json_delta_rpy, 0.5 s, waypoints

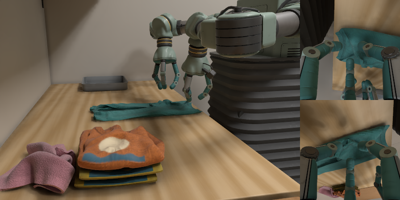R 409 -79 78, 2 25 -97, -60 78 19, 34, tips 0 -25 146, 22 12 147, -21 13 146. L 342 52 67, -2 -25 -97, 74 65 -19, 35, tips 0 25 147, 22 -13 146, -23 -13 147. Base. Camera 667 963 289, -18 -95 -24, -98 19 0

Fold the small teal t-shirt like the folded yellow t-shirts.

{"right": {"position": {"x": -64.1, "y": 17.9, "z": -21.6}, "rotation": {"roll": 0.3, "pitch": -0.5, "yaw": 7.0}, "thumb": {"thumb_x": 0.0, "thumb_y": 0.7, "thumb_z": 0.0}, "index": {"index_x": 0.0, "index_y": -0.1, "index_z": -0.1}, "middle": {"middle_x": 0.3, "middle_y": -0.3, "middle_z": -0.1}}, "left": {"position": {"x": -6.9, "y": 5.6, "z": -11.9}, "rotation": {"roll": -0.7, "pitch": -0.7, "yaw": 2.3}, "thumb": {"thumb_x": 0.0, "thumb_y": 0.4, "thumb_z": 0.0}, "index": {"index_x": -0.1, "index_y": 0.1, "index_z": 0.0}, "middle": {"middle_x": 0.3, "middle_y": -0.5, "middle_z": 0.1}}}
